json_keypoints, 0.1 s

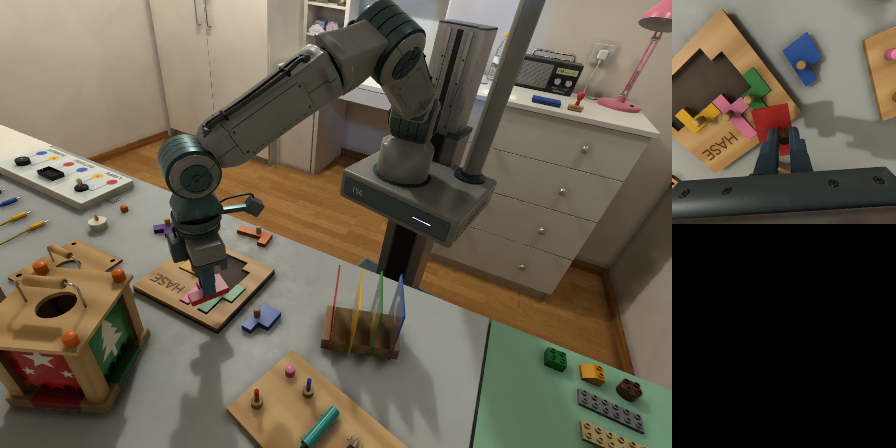R 681 -30 100, 0 0 -100, 34 94 0, 11. Base. Camera 920 378 560, -68 -46 -58, -61 78 10
{"arm": {"points": [681.6, -29.8, 220.4, 675.9, -44.5, 100.4, 686.5, -15.4, 100.3]}, "base": [0.0, 0.0, 0.000]}

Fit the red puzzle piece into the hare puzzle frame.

{"arm": {"points": [658.1, -64.2, 220.3, 650.8, -72.8, 100.4, 663.7, -57.4, 100.2]}, "base": [-0.1, 0.0, 0.000]}
